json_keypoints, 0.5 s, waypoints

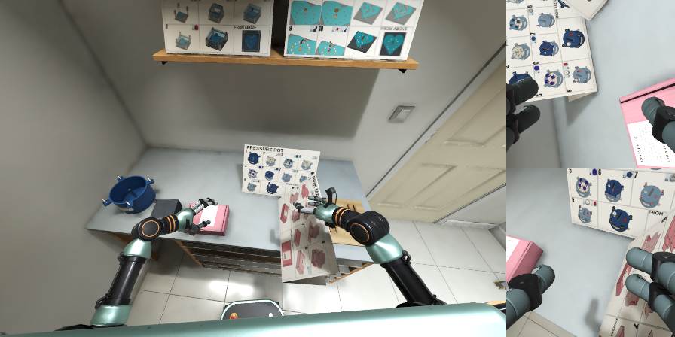R 454 -221 1120, 69 39 -61, 30 -92 -25, 55, tips 0 -37 145, 12 35 147, -12 36 147. L 470 156 1045, 51 -66 -56, -49 31 -81, 80, tips 0 49 145, 12 -48 147, -12 -48 147. Base. Head -3 48. Camera 131 -9 1690, 67 -3 -74, -5 -100 0
{"right": {"points": [371.6, -268.4, 1193.2, 442.7, -186.6, 1129.3, 465.5, -255.7, 1110.5], "thumb": [0.0, -36.9, 145.3], "index": [11.5, 35.2, 146.8], "middle": [-11.5, 35.5, 147.0]}, "left": {"points": [409.6, 234.5, 1112.0, 445.6, 171.3, 1004.2, 494.8, 139.9, 1085.7], "thumb": [0.0, 49.2, 145.5], "index": [11.5, -48.2, 147.0], "middle": [-11.5, -48.1, 146.8]}, "base": [0.0, 0.0, 0.000], "head": [-0.052, 0.839]}

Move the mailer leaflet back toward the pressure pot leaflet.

{"right": {"points": [345.8, -311.6, 1193.2, 438.3, -255.6, 1128.9, 435.5, -327.3, 1106.4], "thumb": [0.0, -36.6, 145.3], "index": [11.5, 34.5, 147.7], "middle": [-11.5, 35.2, 146.9]}, "left": {"points": [408.8, 237.1, 1111.8, 444.7, 173.7, 1004.0, 494.1, 142.3, 1085.9], "thumb": [0.0, 49.5, 145.5], "index": [11.5, -48.5, 147.0], "middle": [-11.5, -48.5, 146.8]}, "head": [-0.050, 0.839]}
